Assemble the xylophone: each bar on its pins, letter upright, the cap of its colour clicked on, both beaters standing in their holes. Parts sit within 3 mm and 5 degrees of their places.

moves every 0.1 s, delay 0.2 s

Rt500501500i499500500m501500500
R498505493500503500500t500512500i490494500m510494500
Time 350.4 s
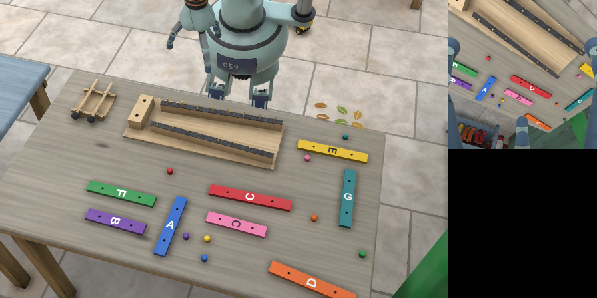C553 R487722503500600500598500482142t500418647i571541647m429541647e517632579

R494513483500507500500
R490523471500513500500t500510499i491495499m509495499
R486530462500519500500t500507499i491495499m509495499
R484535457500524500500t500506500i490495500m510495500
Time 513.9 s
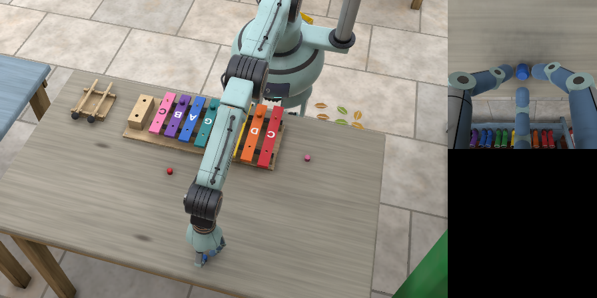C553 R491805387498600493570497429021t500483646i517510647m483510647e518720471

Rt500503499i495497498m504498498
Rt500509495i488493492m512493493
Rt500515492i481489487m518490488
Rt500513493i483491489m516491490
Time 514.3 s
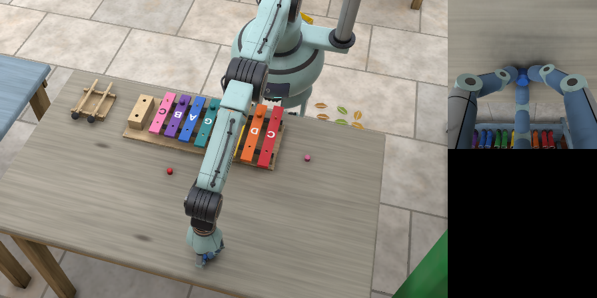C553 R491806387498600493570497429015t500485646i513507647m486508646e518721471

R500498500t500511495i486493492m513492492
R500488502t500510495i487493493m513493493
R499477506
R499477519
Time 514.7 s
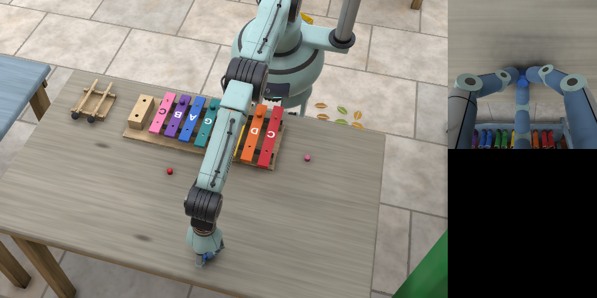C553 R491806387498600493570497429012t500486646i512507646m487508645e518718471

R499483534
R499486546t500511494i485492491m513491492
R499489553t500513493i483491490m515490491
R499490558t500515492i481490488m517489489
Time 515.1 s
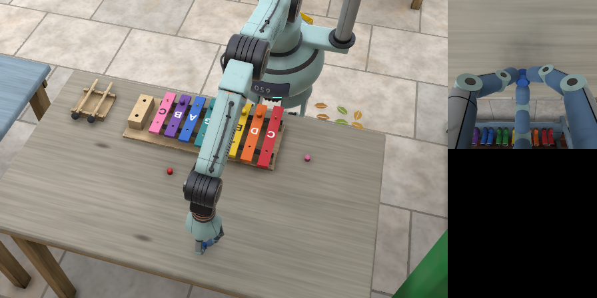C553 R491796400497600492570496429012t500486646i512507646m487508645e517693477

R499491560i480489487m519489488
R499491560t500515492
R499491560
R499491558
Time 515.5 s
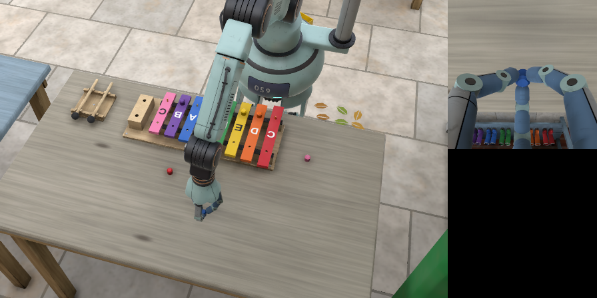C553 R490793422497600492570496429012t500487645i512507646m487507645e517672489

R499491558
R498491558
R498491558
R499491558
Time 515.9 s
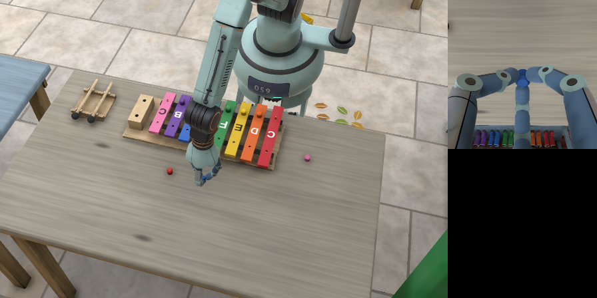C553 R489789447497600492570496429012t500487645i512507646m487508645e518658501

R499490558
R498491556
R498491557
R498492549
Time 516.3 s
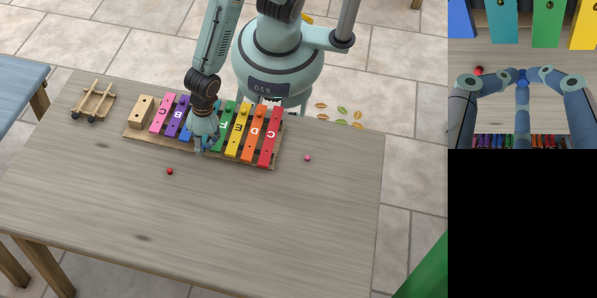C553 R488784472498600492570496429012t500487645i512507646m487508645e519648514

R499494538
R500497524
R500499510t500513493i483491490m516490490
Rt500510495i487494493m512492493
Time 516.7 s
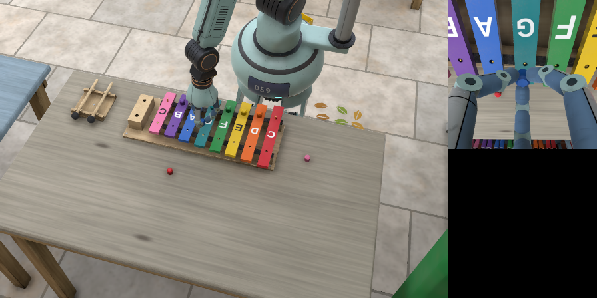C553 R488781492498600492570496429012t500487645i512507646m487508645e520643523

hold
R500500500501500499500
hold
hold
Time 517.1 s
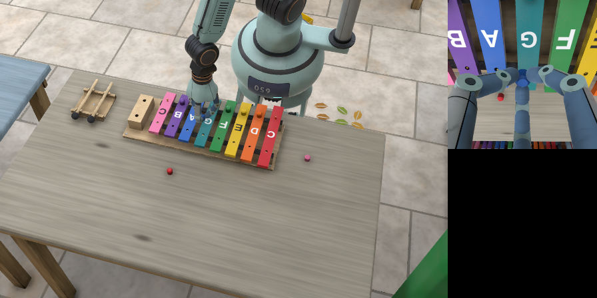C553 R488781493498600493570497429012t500487645i512507646m487507645e520643523

B496498500
B486493500
B473485500
B462479500
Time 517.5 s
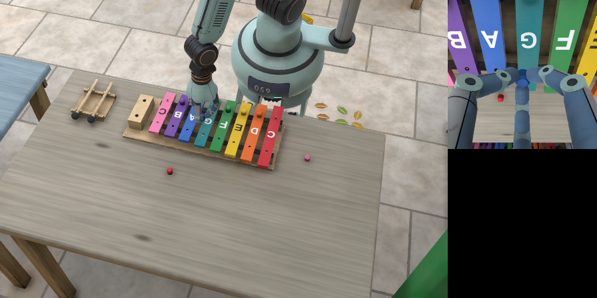C553 R487781493498600494570497429012t500487645i512507646m487507645e520643526

B459478500
B464481500
B478488500
hold
